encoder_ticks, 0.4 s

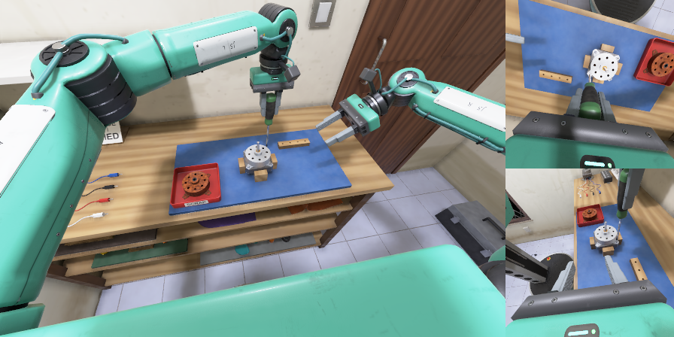R joints 78 77 -76 108 -43 67 -68, 509 -295 201, -1 82 -58, 100 0 0, 58. L joints 103 -6 -91 62 -78 94 -109, 611 -152 229, 0 0 -100, -4 100 0, 29. Torso joints 563. Base. Head -10 50. Camera 131 -16 549, 63 -11 -77, -17 -98 0
2933,2923,1188,3279,1564,2816,1271,58,3219,1978,1014,2758,1165,3117,813,29,563,0,0,2048,1934,2616

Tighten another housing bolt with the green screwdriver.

2933,2923,1188,3280,1564,2816,1271,58,3238,1979,984,2763,1194,3094,1460,0,563,0,0,2048,1934,2616
